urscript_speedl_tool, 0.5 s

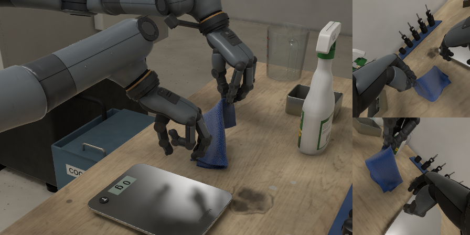R 8 467 782, 6 100 -2, 97 -6 -25, 37, tips 17 20 123, 26 73 125, 6 74 124, -13 40 67. L 106 408 897, -3 100 1, -75 -2 66, 0, tips 16 -38 124, 24 -53 126, 6 -55 125, -13 -48 121. Camera 536, 0 45 89, 100 1 0

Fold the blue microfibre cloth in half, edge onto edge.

speedl(in_tool([0.000, 0.000, 0.000, 0.00, 0.00, 0.00]), a=5) # right
rq_move(155) # right
set_thumb([0.000, 0.000, 0.000]) # right
set_index([0.000, 0.000, 0.000]) # right
set_middle([0.000, 0.000, 0.000]) # right
set_ring([0.000, 0.000, 0.000]) # right
speedl(in_tool([0.047, 0.006, -0.125, 0.05, -0.03, 0.01]), a=5) # left
rq_move(255) # left
set_thumb([0.000, 0.000, 0.000]) # left
set_index([0.000, 0.000, 0.000]) # left
set_middle([0.000, 0.000, 0.000]) # left
set_ring([0.000, 0.000, 0.000]) # left
